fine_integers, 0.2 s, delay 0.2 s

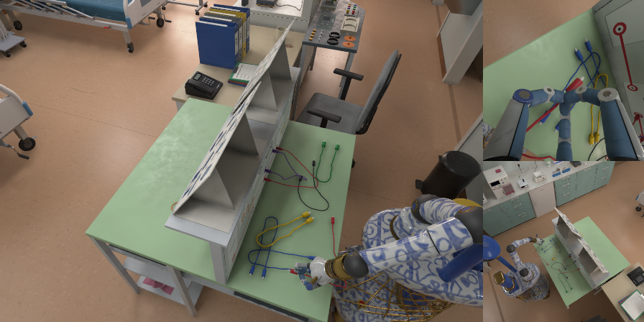R 457 332 91, 57 -2 -82, 39 -87 29, 0, tips 0 -5 134, 7 5 130, -6 7 135. Base. Camera 527 788 1185, 21 -62 -75, -95 -32 0
45746,33177,9069,27594,7037,8507,0,0,-513,13376,719,459,13005,-628,678,13452,0,0,0

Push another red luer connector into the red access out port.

48859,35256,3685,27714,7134,8436,396,0,971,12170,-460,-253,11901,1370,-829,11543,-4,-2,1
